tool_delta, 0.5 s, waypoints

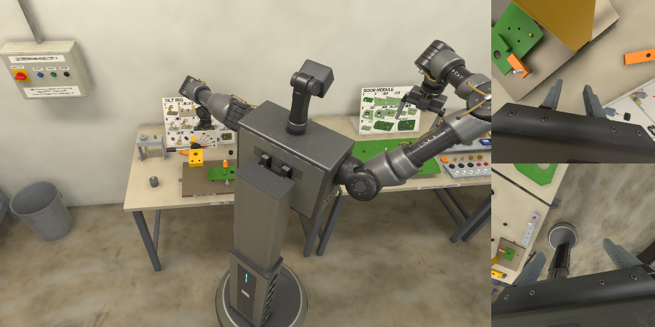R 630 689 908, 0 100 0, 78 0 -63, 110. L -190 1248 1379, 4 96 -29, -70 23 67, 40. Base. Camera 1341, 2 71 70, 100 -3 0

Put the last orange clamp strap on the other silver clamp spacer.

R500499500 L534579498482494570500 B500500501
